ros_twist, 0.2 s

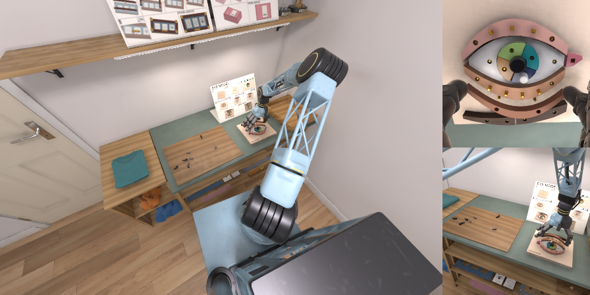R 700 -393 68, 0 0 -100, -3 100 0, 125, tips 0 -76 176, 30 102 174, 0 73 179, -30 111 168. Camera 9 177 903, 55 -21 -81, -36 -93 0

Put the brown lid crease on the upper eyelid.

twist: {linear: {x: 0.000, y: 0.000, z: 0.000}, angular: {x: 0.00, y: 0.00, z: 0.00}}
gripper: {position: 0.111}
thumb: {thumb_x: 0.000, thumb_y: 0.000, thumb_z: 0.000}
index: {index_x: 0.000, index_y: 0.000, index_z: 0.000}
middle: {middle_x: 0.000, middle_y: 0.000, middle_z: 0.000}
ring: {ring_x: 0.000, ring_y: 0.010, ring_z: -0.007}
